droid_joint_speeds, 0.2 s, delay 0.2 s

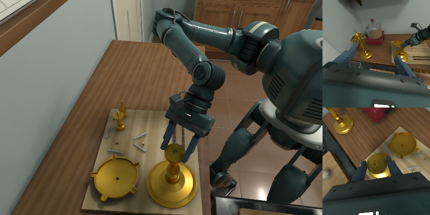R joints 109 41 -96 116 -109 71 64, 507 -101 188, 59 16 -79, 27 -96 1, 55. L joints 79 63 -16 131 -93 87 13, 386 218 419, 82 -44 -37, -56 -74 -37, 110. Torso joints 320. Base. Camera 740 126 667, -45 -55 -70, -79 62 1

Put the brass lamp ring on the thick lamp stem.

[-0.05, 0.01, -0.03, 0.03, -0.08, -0.03, 0.04, 0.59, 0.00, 0.00, 0.00, 0.00, 0.00, 0.00, 0.00, 0.00, 0.000, 0.000, 0.000, 0.00]
